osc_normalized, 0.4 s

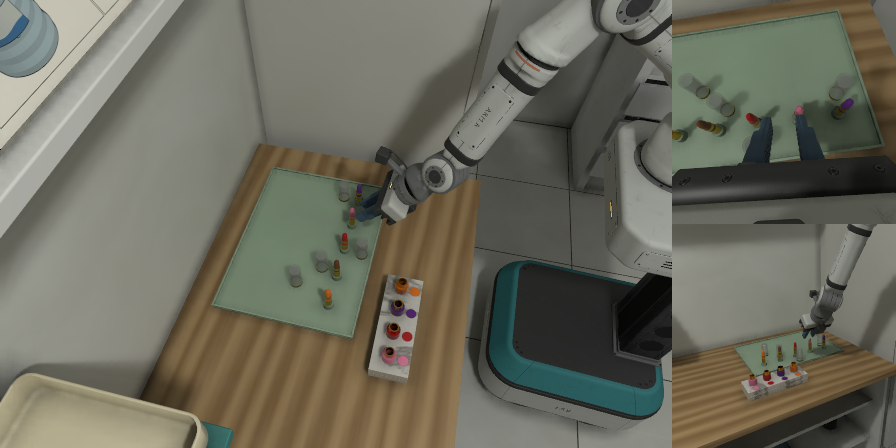R 654 220 863, 65 -2 -76, -3 -100 0, 26. Camera 513 875 1713, 18 -57 -80, -96 -28 -1

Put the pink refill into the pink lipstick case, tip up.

[0.094, -0.104, -0.016, 0.003, 0.005, -0.057, 0.53]
